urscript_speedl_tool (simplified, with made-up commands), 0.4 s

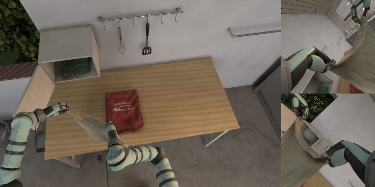R -144 924 297, -11 85 52, -19 -53 83, 0, tips 13 35 103, 19 46 105, 7 45 105. L -378 925 388, 39 86 32, -66 50 -56, 0, tips 12 -37 103, 17 -45 106, 3 -44 105. Base. Camera 2335, 0 89 46, 100 0 0

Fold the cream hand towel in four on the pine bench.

right: speedl(in_tool([-0.001, 0.000, 0.000, 0.00, 0.00, 0.00]), a=5)
right: rq_move(255)
right: set_thumb([0.000, 0.000, 0.000])
right: set_index([0.000, 0.000, 0.000])
right: set_middle([0.000, 0.000, 0.000])
left: speedl(in_tool([0.001, -0.001, 0.000, 0.00, 0.00, 0.00]), a=5)
left: rq_move(255)
left: set_thumb([0.000, 0.000, 0.000])
left: set_index([0.000, 0.000, 0.000])
left: set_middle([0.000, 0.000, 0.000])
set_base([0.000, 0.000, 0.000])
